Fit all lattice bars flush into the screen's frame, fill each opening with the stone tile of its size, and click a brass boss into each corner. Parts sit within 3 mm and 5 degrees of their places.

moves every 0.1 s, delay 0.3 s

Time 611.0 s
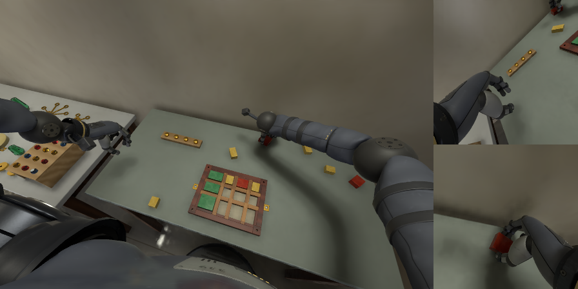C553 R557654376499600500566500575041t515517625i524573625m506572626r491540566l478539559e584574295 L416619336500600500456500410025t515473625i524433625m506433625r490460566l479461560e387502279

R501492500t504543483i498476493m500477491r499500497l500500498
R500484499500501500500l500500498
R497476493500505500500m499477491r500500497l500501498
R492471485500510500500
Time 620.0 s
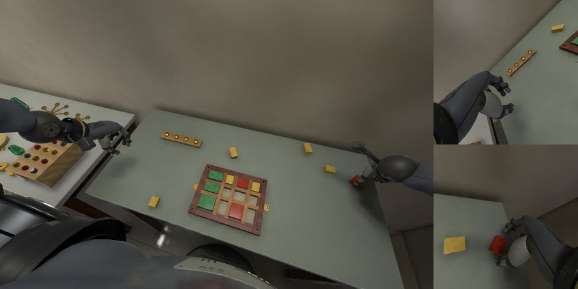C553 R639651322500600500584500553055t515512624i524582625m506582625r490540566l479539559e634556244 L416619336500600500456500410025t515473625i524433625m506433625r490460566l479461560e387502279

Rt500504500i500495500m500495500
Rt500504500i500495500m500495500
Rt500504500i500495500m500495500
Rt500504500i500495500m500495500
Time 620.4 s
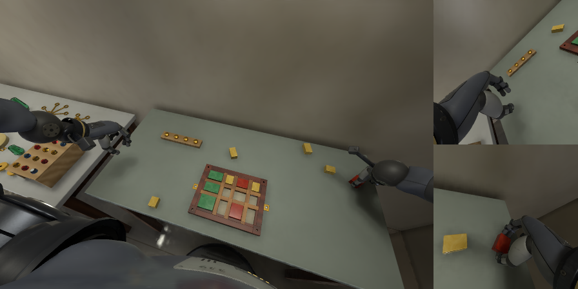C553 R639654322501600501584499554044t515517624i524576625m506576625r490540566l479539559e634557245 L416619336500600500456500410025t515473625i524433625m506433625r490460566l479461560e387502279

Rt500505499i500498499m500498499
Rt501516497i499494498m500493497r500500498l500501498
Rt502527493i499489497m500489495r500500497l501500497
Rt503528492i498487497m499487495l501500497
R499498500t503528492i499486497m499486496r500500497l501500497
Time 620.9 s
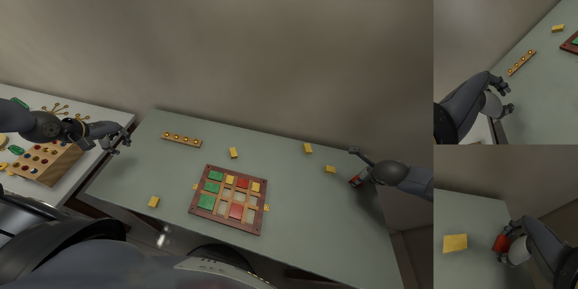C553 R639654322501600501584499554039t515519624i524573625m506573625r490540565l479539559e634557245 L416619336500600500456500410025t515473625i524433625m506433625r490460566l479461560e387502279

R499492500r500500497
R499485500i499485497l500500498
R493477499500503500500r500500497l500500498
R484472497500506501500
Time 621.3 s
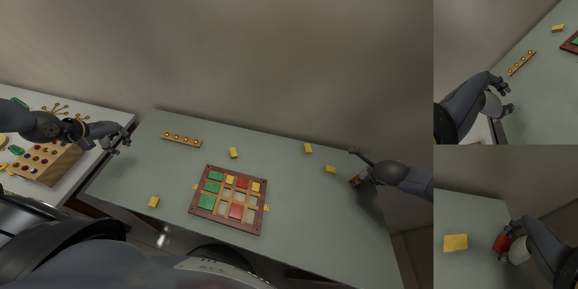C553 R639652322501600501584499554037t515520624i524572625m506572625r490540561l479539555e634557245 L416619336500600500456500410025t515473625i524433625m506433625r490460566l479461560e387502279

R467475496500509500500t502528492r500501497l500501498
R452483494500511500500
R443491493500511500500
R440497493499512500500r500501499l500501499
